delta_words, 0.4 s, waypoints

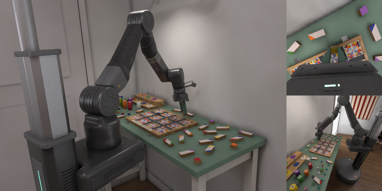R 214 424 1263, 17 98 4, 20 0 -98, 21. Base. Camera 478, -1 24 97, 100 6 0

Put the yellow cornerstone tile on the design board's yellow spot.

R left 96 down 5 away 11 ccw 18 close 21 B500500499
